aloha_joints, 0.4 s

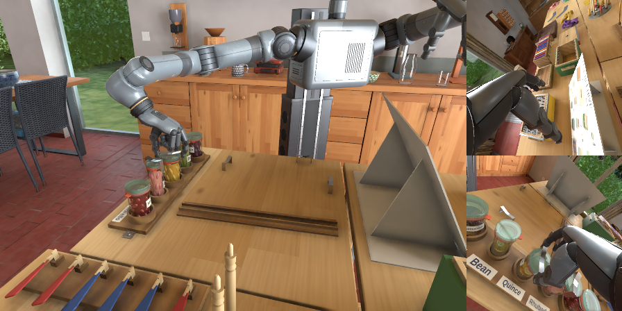R joints -14 78 21 65 114 -97 -94, 339 -657 112, 0 0 -100, 42 91 0, 37, tips 13 9 123, 27 80 124, 6 45 63, -14 43 56. L joints 102 41 -63 79 -108 89 -121, 588 -45 385, 0 0 -100, -100 0 0, 96, tips 17 13 122, 29 -106 123, 6 -107 125, -18 -107 121. Torso joints 661. Base. Camera 1136 -673 458, -88 22 -41, 25 97 0
[1.776, 0.709, -1.102, 1.381, -1.883, 1.558, -2.113, 1.00, 0.017, 0.013, 0.122, 0.029, -0.106, 0.123, 0.006, -0.107, 0.125, -0.018, -0.107, 0.121, -0.237, 1.369, 0.371, 1.142, 1.985, -1.685, -1.648, 0.38, 0.013, 0.009, 0.123, 0.027, 0.080, 0.124, 0.006, 0.045, 0.063, -0.014, 0.043, 0.056, 0.661, 0.000, 0.000, 0.000]

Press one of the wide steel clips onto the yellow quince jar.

[1.776, 0.710, -1.102, 1.382, -1.883, 1.558, -2.113, 1.00, 0.017, 0.013, 0.122, 0.029, -0.106, 0.123, 0.006, -0.107, 0.125, -0.018, -0.107, 0.121, -0.268, 1.364, 0.391, 1.161, 1.988, -1.678, -1.648, 0.41, 0.013, 0.007, 0.123, 0.027, 0.082, 0.124, 0.006, 0.045, 0.063, -0.013, 0.042, 0.056, 0.661, 0.000, 0.000, 0.001]
